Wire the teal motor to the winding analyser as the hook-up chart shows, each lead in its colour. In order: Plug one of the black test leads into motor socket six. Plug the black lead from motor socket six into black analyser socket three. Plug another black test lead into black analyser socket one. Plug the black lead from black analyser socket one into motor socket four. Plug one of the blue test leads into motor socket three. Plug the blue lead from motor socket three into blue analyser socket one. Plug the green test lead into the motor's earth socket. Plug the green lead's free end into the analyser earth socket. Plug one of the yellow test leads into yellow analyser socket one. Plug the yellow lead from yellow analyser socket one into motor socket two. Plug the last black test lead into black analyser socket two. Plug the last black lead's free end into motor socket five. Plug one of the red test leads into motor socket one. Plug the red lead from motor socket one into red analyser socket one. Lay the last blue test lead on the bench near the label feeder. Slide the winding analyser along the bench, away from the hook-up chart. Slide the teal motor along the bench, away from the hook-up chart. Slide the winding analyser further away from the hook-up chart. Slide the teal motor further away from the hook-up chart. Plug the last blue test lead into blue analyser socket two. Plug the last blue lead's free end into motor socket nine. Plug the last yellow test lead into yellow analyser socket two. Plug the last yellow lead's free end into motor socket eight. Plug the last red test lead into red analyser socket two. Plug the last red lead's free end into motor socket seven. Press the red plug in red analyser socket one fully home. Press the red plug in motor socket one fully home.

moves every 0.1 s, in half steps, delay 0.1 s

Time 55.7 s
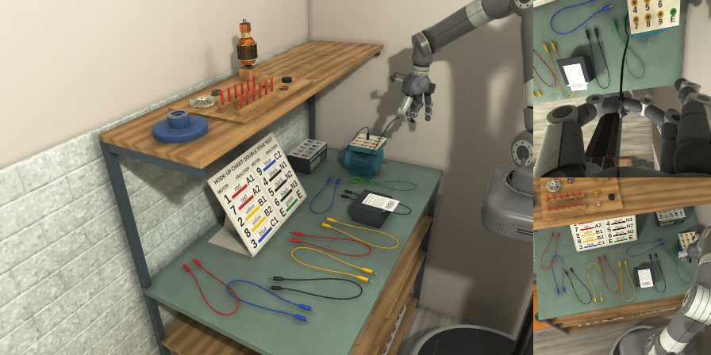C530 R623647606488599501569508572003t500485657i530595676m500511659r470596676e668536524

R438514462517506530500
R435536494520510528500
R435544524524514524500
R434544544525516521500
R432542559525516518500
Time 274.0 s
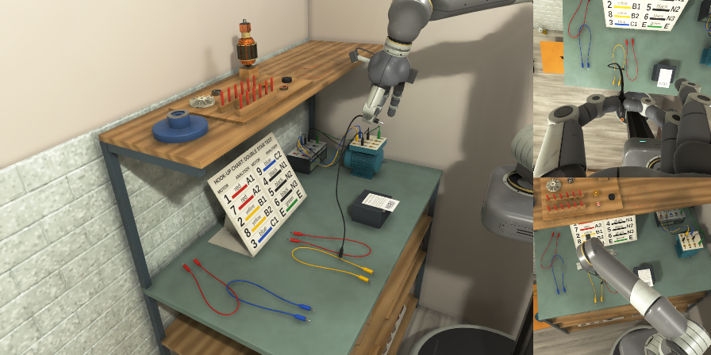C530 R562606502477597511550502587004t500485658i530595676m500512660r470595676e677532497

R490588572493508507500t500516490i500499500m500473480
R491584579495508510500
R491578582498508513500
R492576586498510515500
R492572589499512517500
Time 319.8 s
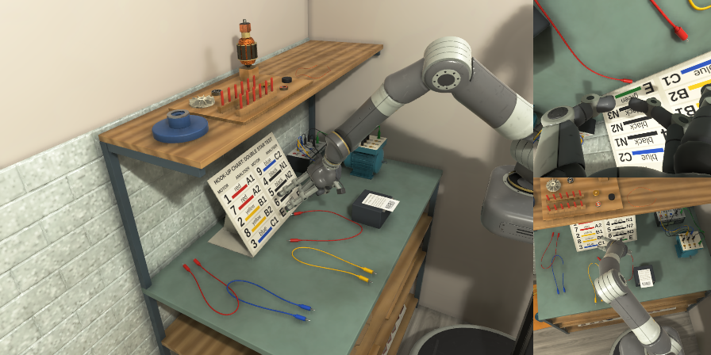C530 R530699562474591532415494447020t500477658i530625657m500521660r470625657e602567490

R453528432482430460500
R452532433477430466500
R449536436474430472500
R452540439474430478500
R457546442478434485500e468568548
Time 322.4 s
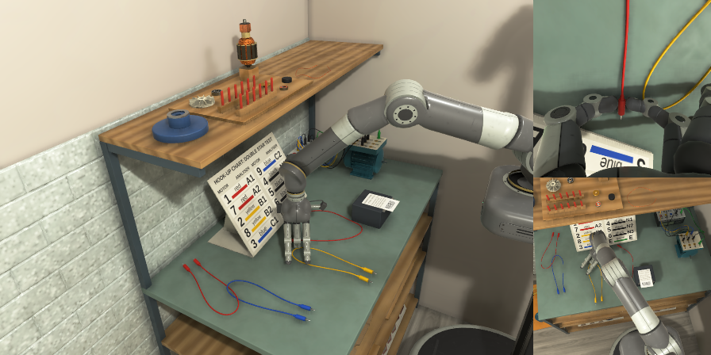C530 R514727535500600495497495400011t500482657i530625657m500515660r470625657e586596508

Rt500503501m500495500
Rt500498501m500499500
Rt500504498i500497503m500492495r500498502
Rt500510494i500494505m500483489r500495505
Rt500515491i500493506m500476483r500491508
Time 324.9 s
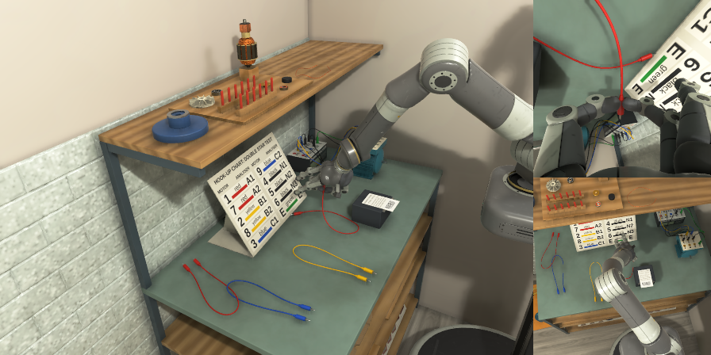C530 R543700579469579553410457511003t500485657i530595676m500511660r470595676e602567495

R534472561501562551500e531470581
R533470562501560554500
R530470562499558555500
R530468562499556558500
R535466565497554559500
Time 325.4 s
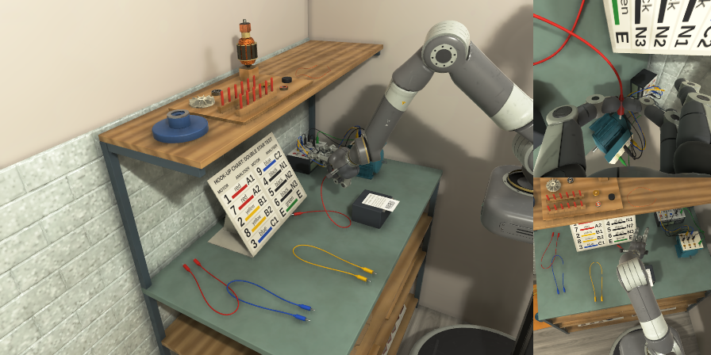C530 R552691597468562571463423551003t500485657i530595676m500511660r470595676e609561513

R538466568499552561500
R538462571502552561500
R541460574502550561500
R543460577502546564500
R546460580504544564500
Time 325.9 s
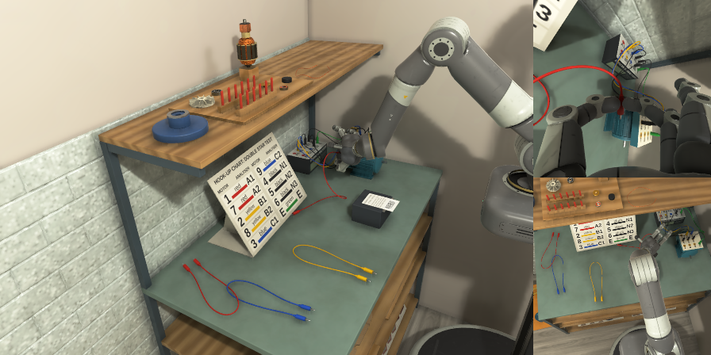C530 R562681615474547584531421554003t500485657i530595676m500511660r470595676e612561521

R549460580506540563500
R549464580507538564500
R552470583509536565500
R549484583509532565500
R542502575510528564500
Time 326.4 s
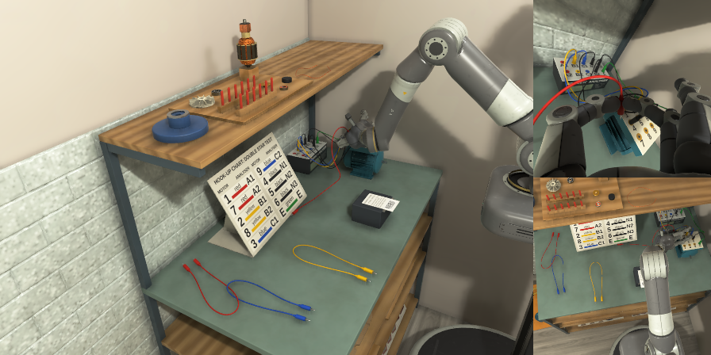C530 R577671640484528595589463525003t500485657i530595676m500511660r470595676e614565535

R533520562509522554500
R518534540503514536500
R508534520499506517500
R503516506500502506500
R499504499
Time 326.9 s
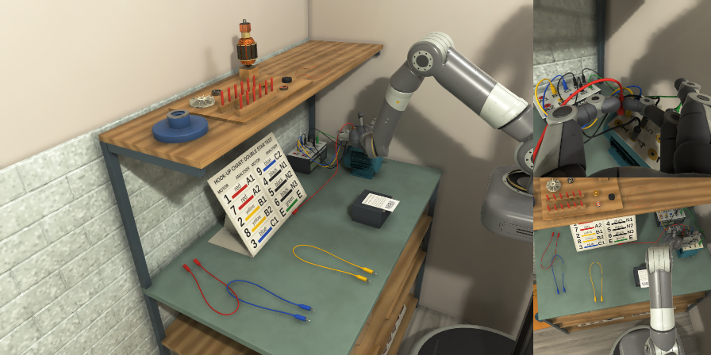C530 R582677651489521597599491513003t500485657i530595676m500511660r470595676e612574544

hold
hold
hold
Rt500516490i500514492r500513493
Ri500516491r500516491
Ri500516491r500516491
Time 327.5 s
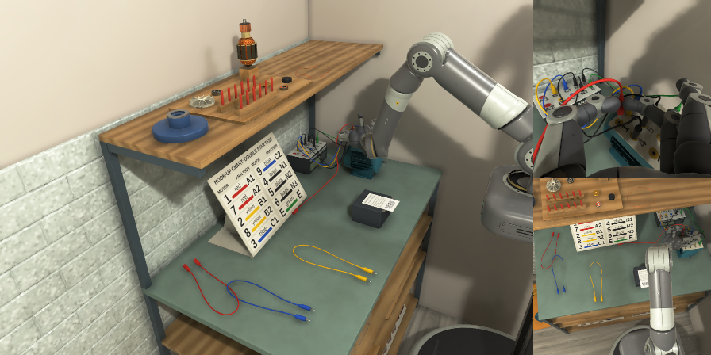C530 R582677650489521597599491513003t500485657i530605671m500511660r470604672e611575544

Ri500515490r500515490
Ri500514489r500515489
Ri500512490r500513490
Ri500509493r500509492
hold
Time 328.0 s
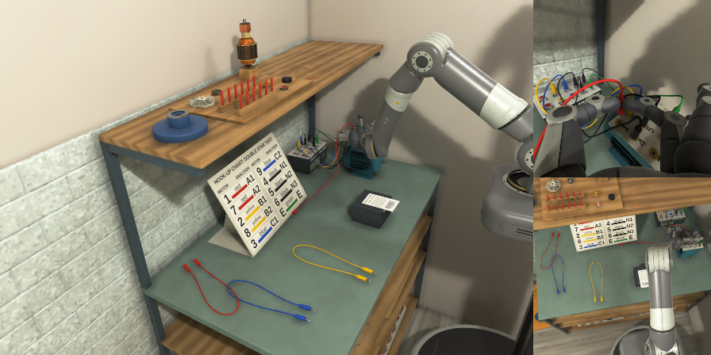C530 R582677650489521597599491513003t500485657i530625657m500511660r470625656e611575544

hold
R500498500508498500500e495512507
R499498501514498501500
R499500501510500499500
hold
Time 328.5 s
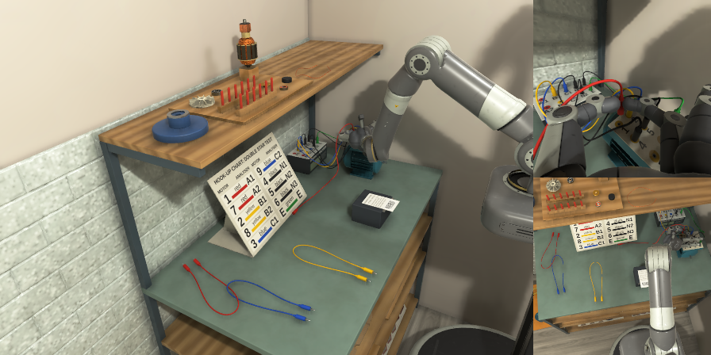C530 R582677651488515598599490514003t500485657i530625656m500511660r470622660e610577545

R501500499501500501500
hold
hold
hold
hold
hold
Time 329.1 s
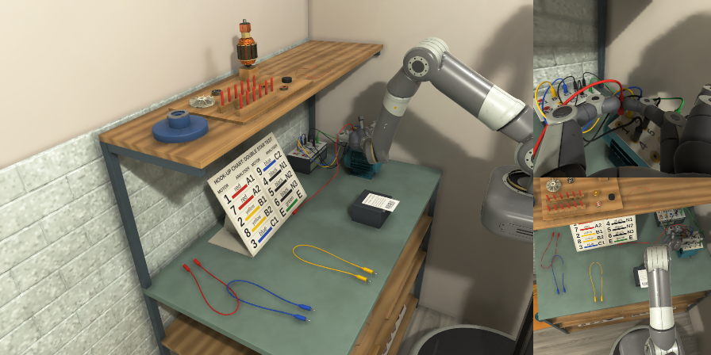C530 R582677650488514598599490513003t500485657i530625656m500511660r470622660e610578545

R499510496
R500520492
R500518497
R501512504
R503510506
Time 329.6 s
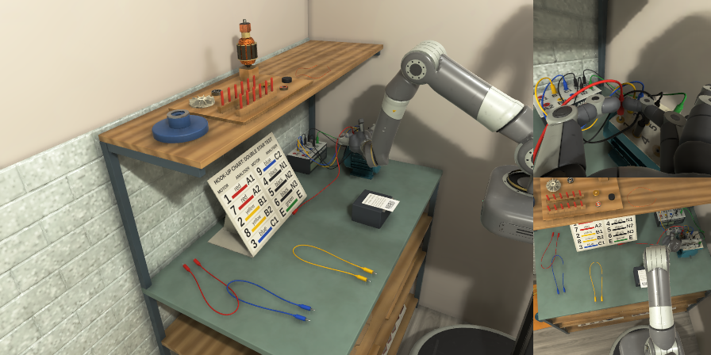C530 R582680650488514598599490513003t500485657i530625656m500511660r470622660e608580545

R500508506
R500506503
R500504500
R500504497
R502502496
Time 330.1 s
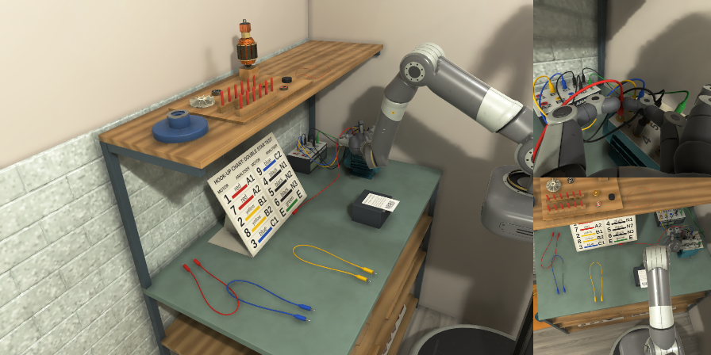C530 R582681651488514598599490513003t500485657i530625656m500511660r470622660e608582546

R505502490
R506502489
R506504492
R506508495
R504508496499492499500
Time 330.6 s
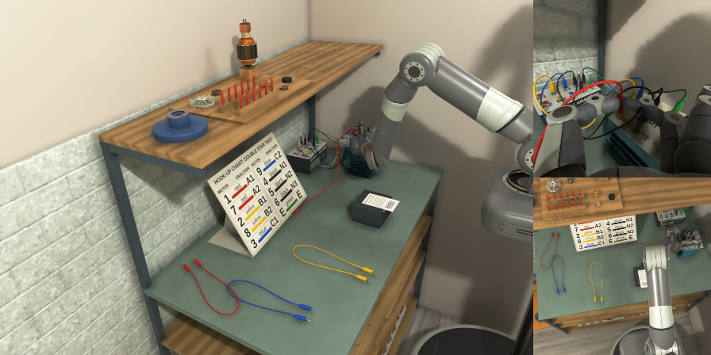C530 R583682649488513598599490514003t500484658i530625656m500510660r470622660e607582546

R504510496499488499500
R504510496499506499500
R503510497499522499500
R500510497499508499500
R503508497500486500500
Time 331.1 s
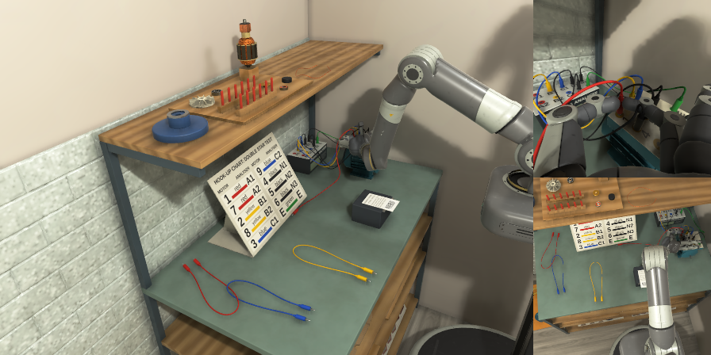C530 R582683649492513599599490510003t500484658i530625656m500510660r470622660e606583545

R504508499499490501500
R503510500497504500500
hold
hold
hold
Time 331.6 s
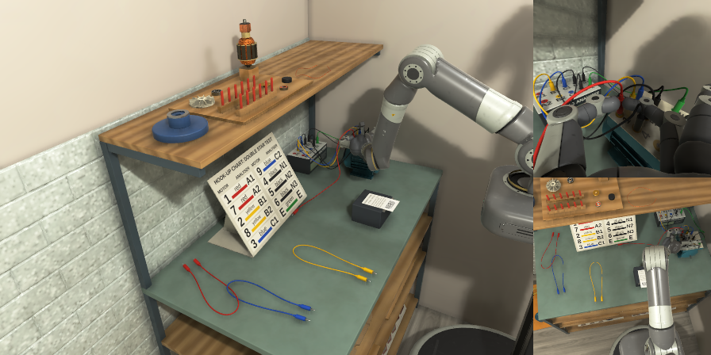C530 R583683650488513598599490514003t500484658i530625656m500510660r470622660e607583546

hold
hold
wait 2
R501504499t500498500i500499500m500499497
R500500500t500495500m500509500
Rt500495500i500501499m500511499
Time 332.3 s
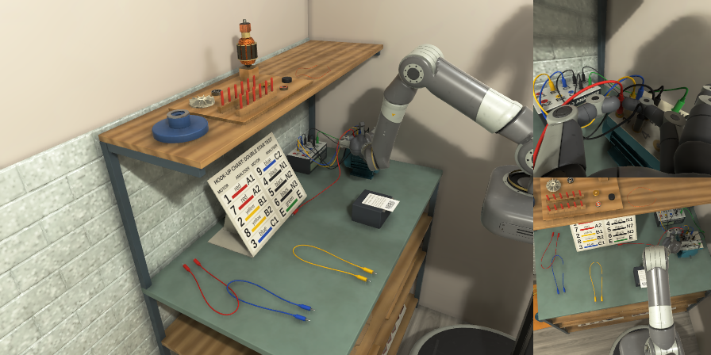C530 R583683649488514598599490513004t500484658i530623658m500511660r470622660e607582546

R499496501t500495500i500503497m500511500
R501482499t500498500i500503497m500507500
R503470497t500501500i500504496
R503478497t500501500
Ri500505496m500499500
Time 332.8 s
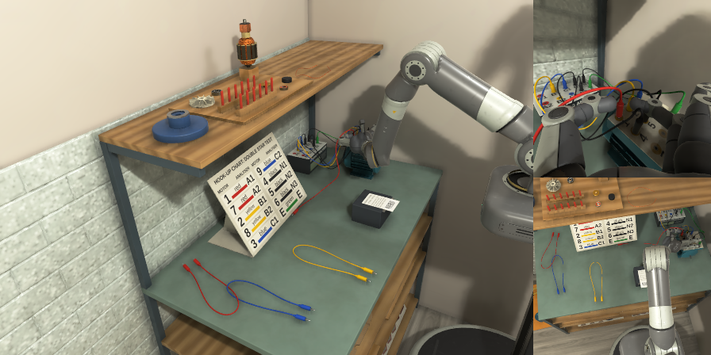C530 R583679649488514598599490514020t500480658i530621661m500523660r470622660e609579544

Rm500497500
Rm500495500
Ri500501499
hold
Rm500498500
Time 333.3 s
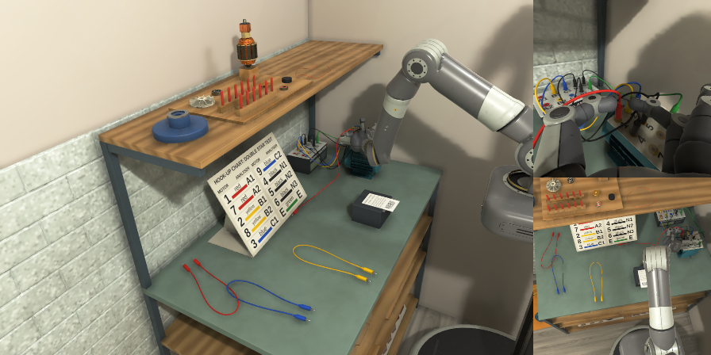C530 R583678649488514598599490514016t500480658i530625657m500519660r470622660e608579544

hold
hold
hold
Rt500502500m500497500r500503497
Rt500505500m500495500
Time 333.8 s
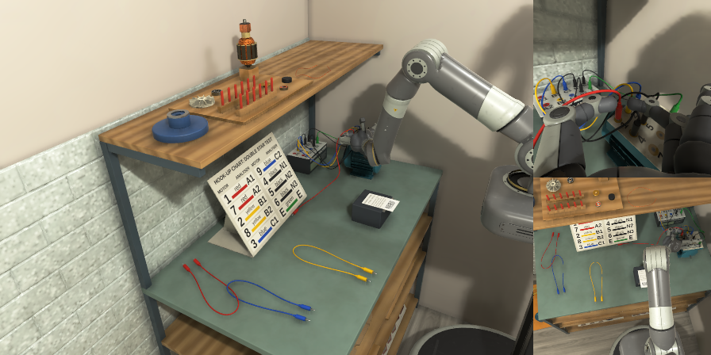C530 R583679649488514598599490514015t500480658i530624657m500518660r470621660e608579544

Rm500495500
Rt500504500m500495500
Rt500504500m500495500
Rt500504500m500495500
Rt500504500m500495500
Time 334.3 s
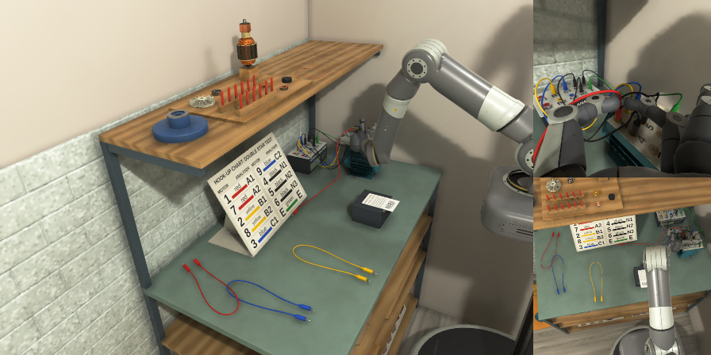C530 R583679649488514598599490514003t500486658i530624657m500511660r470620661e608579544

Rt500504500m500494500
Rt500501500m500494500
R501506499t500501499m500497498
R501514499t500508495i500497503m500488492r500502498
R501520499t500514491i500493506m500480485r500498501
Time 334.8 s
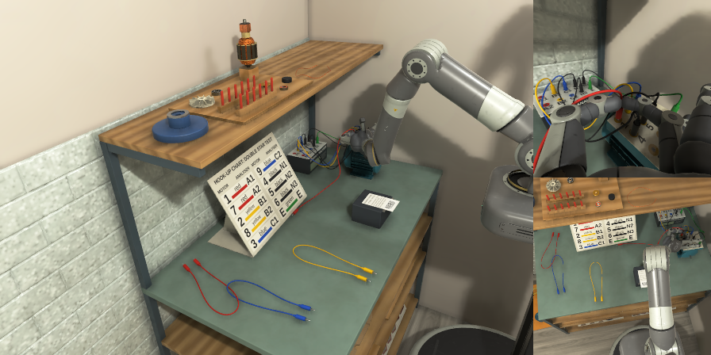C530 R583679649488514598599490514000t500487659i530624657m500508661r470620661e608580544

R500526497t500519487i500493506m500473479r500495504
R502530496i500492506r500494505
R502534496i500492506m500473480r500495503
R503532494i500492506r500497502
R502534493i500492505r500497502
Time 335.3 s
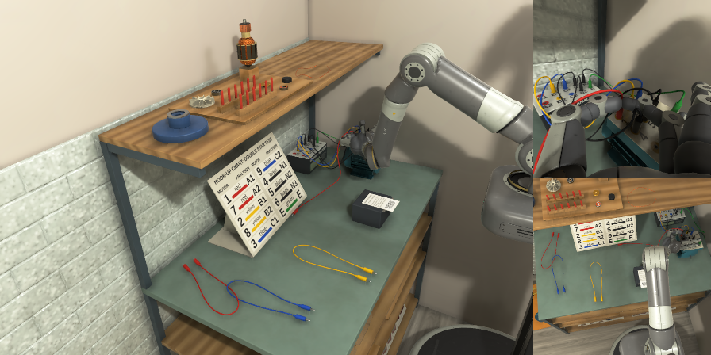C530 R583681649488512598599490514000t500488659i530615665m500508661r470611668e607582545

R500534494i500492505r500494504
R497534494
R500534497i500493504r500497502
R503534500
hold
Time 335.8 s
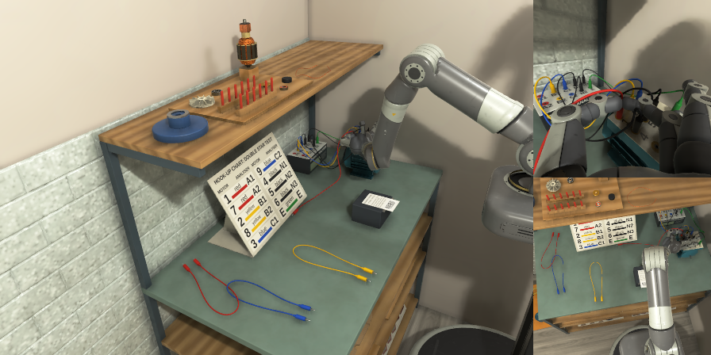C530 R583681649488512599599490513000t500488659i530603673m500509661r470605672e607582545

R506532497i500496502
R504524496
R503516497
R502514496i500497501
hold
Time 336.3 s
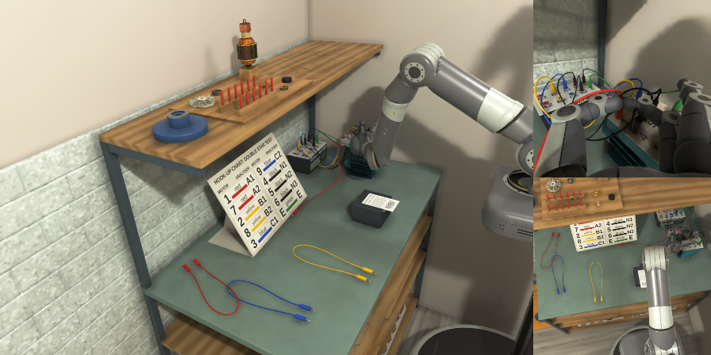C530 R583681649488513598599490514000t500488659i530598675m500508661r470606672e607581545

hold
R501504499t500516488m500474481r500501499
R500496500t500508493i500511494m500486489r500507495
R499494501t500495497i500520488m500503496r500514489
Rt500489500i500522486m500512499r500516488
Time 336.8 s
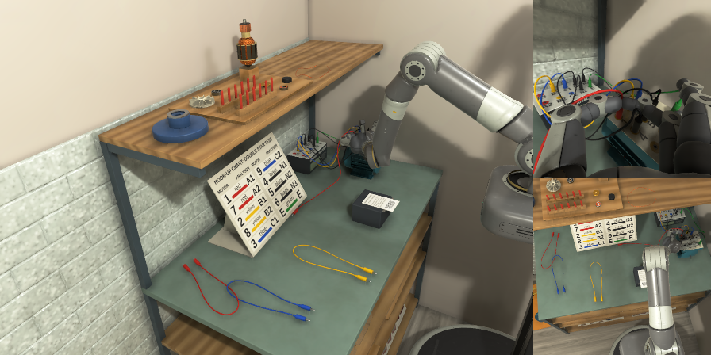C530 R583680649488514598599490514000t500488658i530605671m500508660r470611668e608580544

Rt500488501i500516489m500514500r500513490
R502498496t500491501i500512491m500514502r500508494
R503496489t500496500m500509501
R504490480m500506500
R504482463i500501499m500503500
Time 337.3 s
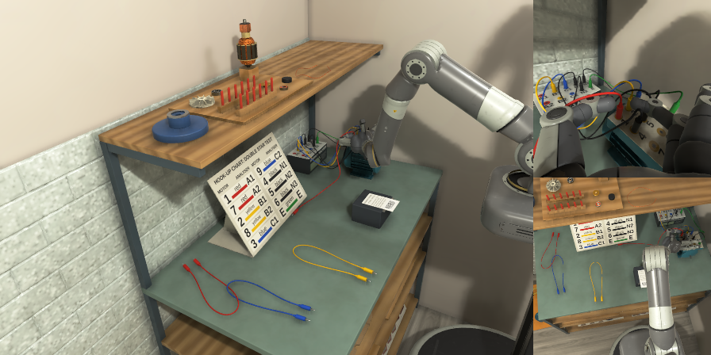C530 R583679647488514598599490514024t500477658i530625657m500524661r470624657e608578543

R505476449
R507468437m500499499
R507468428m500496499
R494476435i500502498m500495500e506470465
R480490443497500497500e501480472
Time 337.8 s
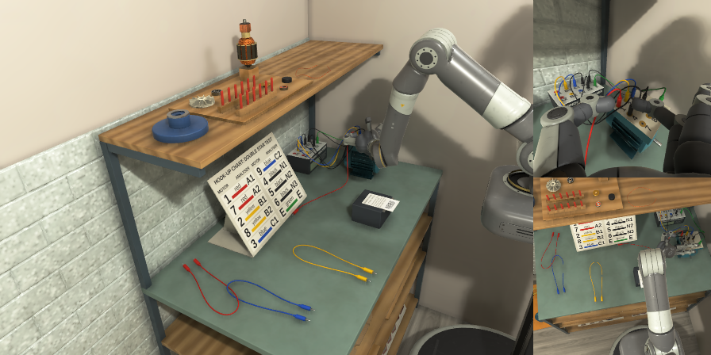C530 R585672632487514598599490514024t500477658i530623659m500524660r470625657e610570535

R457514444488490487500e505480476
R437534444478480476500
R433544450474472469500
R438548459473464465500i500503497
R452550465473460462500
